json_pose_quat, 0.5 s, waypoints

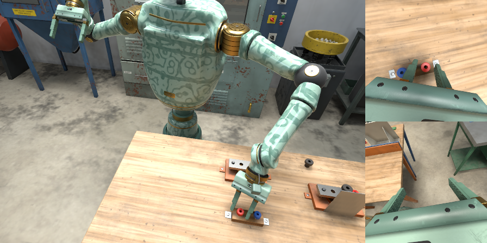R 320 -373 408, 71 19 -68, 33 -94 8, 110. L 490 469 45, 47 -6 -88, -12 -99 0, 43. Base. Camera 912 454 750, -68 -34 -65, -46 89 2
{"right": {"position": [0.320, -0.373, 0.408], "rotation": [0.031, -0.900, -0.170, -0.401], "gripper": 0.110}, "left": {"position": [0.490, 0.469, 0.045], "rotation": [0.013, 0.968, -0.060, 0.244], "gripper": 0.043}, "base": [0.000, 0.000, 0.000]}

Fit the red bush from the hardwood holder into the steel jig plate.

{"left": {"position": [0.491, 0.470, 0.044], "gripper": 0.001}}
